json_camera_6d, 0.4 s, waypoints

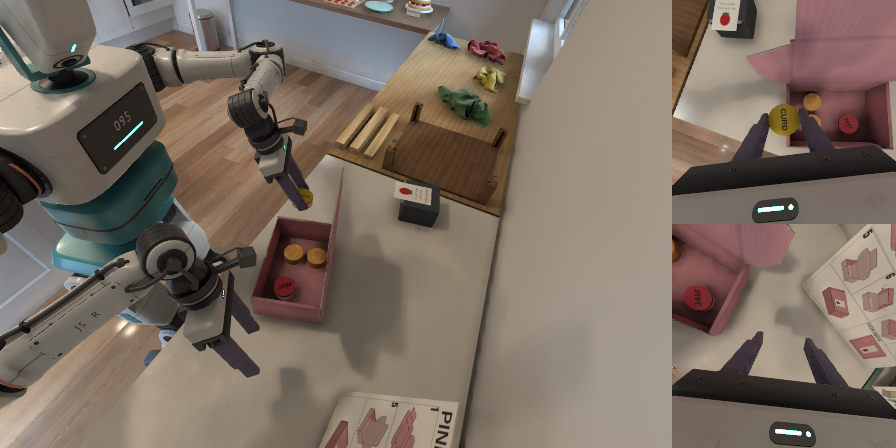R -156 226 570, 26 74 62, 20 59 -79, 76. L -85 -70 790, 33 59 73, 1 77 -63, 55. Base. Camera 740, 8 -64 -77
{"right": {"position": [-0.156, 0.226, 0.570], "rotation": [0.945, -0.328, -0.010, 0.196, 0.588, -0.785], "gripper": 0.076}, "left": {"position": [-0.085, -0.070, 0.790], "rotation": [0.943, -0.217, -0.252, 0.010, 0.774, -0.633], "gripper": 0.055}, "base": [0.000, 0.000, 0.000]}

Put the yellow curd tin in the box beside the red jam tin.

{"right": {"position": [-0.156, 0.226, 0.570], "rotation": [0.944, -0.329, -0.010, 0.196, 0.588, -0.784], "gripper": 0.076}, "left": {"position": [-0.067, 0.058, 0.720], "rotation": [0.932, -0.116, -0.344, -0.143, 0.753, -0.642], "gripper": 0.051}, "base": [0.000, 0.000, 0.000]}
